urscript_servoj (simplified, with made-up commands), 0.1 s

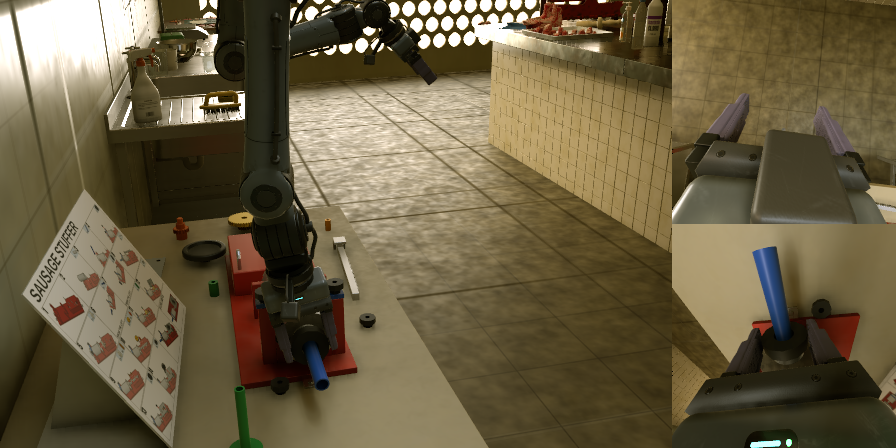R joints -31 74 -63 85 13 -1 -9, 20 -519 75, 17 11 -98, -98 0 -17, 61. L joints -15 7 0 125 -2 -70 2, 466 274 347, 64 6 -77, -3 -99 -10, 94. Torso joints 726. Base. Camera -102 -1440 643, 17 91 -37, 98 -20 -4
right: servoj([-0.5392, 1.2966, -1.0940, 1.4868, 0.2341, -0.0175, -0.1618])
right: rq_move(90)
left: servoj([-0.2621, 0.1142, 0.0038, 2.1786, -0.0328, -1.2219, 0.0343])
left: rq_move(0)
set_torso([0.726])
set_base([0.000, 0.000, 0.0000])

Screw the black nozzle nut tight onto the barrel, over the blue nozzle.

right: servoj([-0.2618, 1.3216, -1.1795, 1.4966, -0.2587, -0.0726, -0.0541])
right: rq_move(133)
left: servoj([-0.2629, 0.1103, 0.0080, 2.1791, -0.0380, -1.2222, 0.0335])
set_base([0.000, 0.000, -0.0002])
